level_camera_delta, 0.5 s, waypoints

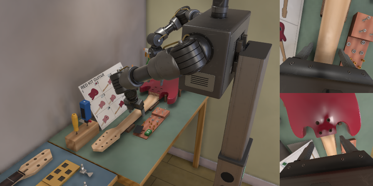R 90 804 1563, 0 100 0, 85 0 -53, 85. L -29 915 1368, 17 94 29, 86 0 -51, 85. Base. Camera 951, -1 49 87, 100 1 0

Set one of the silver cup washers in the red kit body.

R498503487500500500460 L439383429488502507475 B500500500
